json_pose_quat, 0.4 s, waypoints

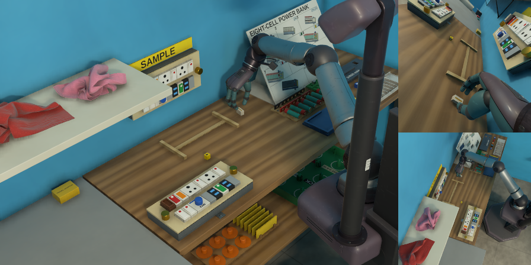R 689 5 44, 0 0 -100, -4 100 0, 27, tips 15 26 124, 23 68 125, 6 68 125, -10 40 66, -21 39 60. Base. Camera -785 955 1148, 73 -38 -57, -50 -87 -5
{"arm": {"position": [0.689, 0.005, 0.044], "rotation": [0.000, 0.021, -1.000, 0.000], "gripper": 0.027, "thumb": [0.015, 0.026, 0.124], "index": [0.023, 0.068, 0.125], "middle": [0.006, 0.068, 0.125], "ring": [-0.010, 0.040, 0.066], "little": [-0.021, 0.039, 0.060]}, "base": [0.000, 0.000, 0.000]}

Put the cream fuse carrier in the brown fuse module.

{"arm": {"position": [0.688, 0.005, 0.023], "gripper": 0.023, "thumb": [0.015, 0.030, 0.123], "index": [0.023, 0.066, 0.124], "middle": [0.006, 0.066, 0.124], "ring": [-0.010, 0.041, 0.065], "little": [-0.021, 0.039, 0.059]}}
